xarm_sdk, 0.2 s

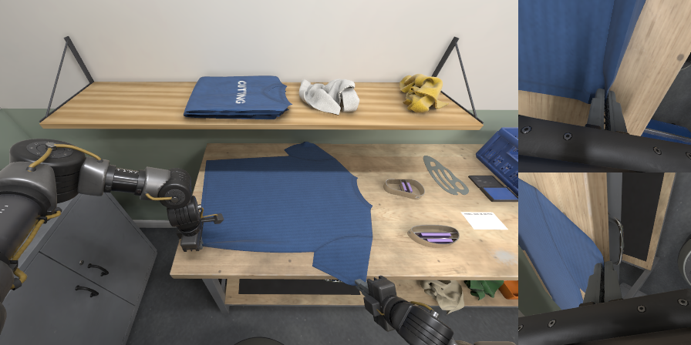R 330 -307 167, 64 16 -75, -73 -16 -66, 3. L 456 204 172, 1 0 -100, -100 -4 -1, 4. Base. Head 0 46. Camera 132 0 863, 70 0 -72, 0 -100 0
right.set_servo_cartesian([329.8, -307.1, 167.4, -138.3, 0.8, -76.6])
right.set_gripper_position(21)
left.set_servo_cartesian([455.8, 204.4, 172.0, -179.7, 0.2, -87.6])
left.set_gripper_position(29)
base.move(0.0, 0.0, 0.0)
head.move(-0.1, 45.9)

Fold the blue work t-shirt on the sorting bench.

right.set_servo_cartesian([305.8, -307.9, 173.0, -143.8, 1.5, -78.2])
right.set_gripper_position(0)
left.set_servo_cartesian([437.9, 204.4, 177.9, -179.8, 0.2, -87.6])
left.set_gripper_position(0)
